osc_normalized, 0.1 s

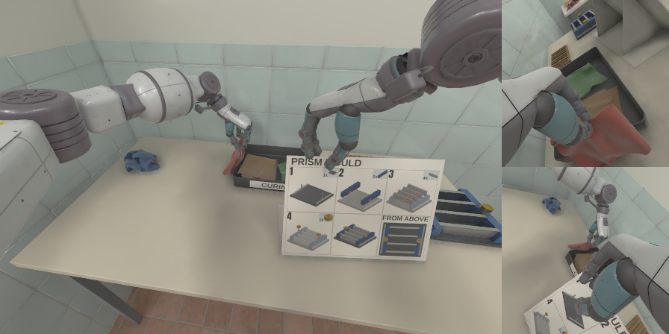R 554 -106 342, -1 0 -100, 78 63 0, 26, tips 22 34 153, 30 81 154, 6 81 154. L 876 121 136, -1 0 -100, 0 100 0, 0, tips 20 -50 152, 25 -70 154, 8 -56 79. Base. Head 6 40. Camera 211 9 588, 76 7 -64, 10 -100 0

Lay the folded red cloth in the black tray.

[0.000, 0.000, 0.000, 0.000, 0.000, 0.000, 0.55, 0.000, 0.000, 0.000, 0.000, 0.000, 0.000, 0.000, 0.000, 0.000, -0.001, -0.059, -0.031, 0.000, 0.000, 0.000, 0.99, 0.000, 0.000, 0.000, 0.000, 0.000, 0.000, 0.000, 0.000, 0.000, 0.000, 0.000, 0.000, 0.000, 0.000]
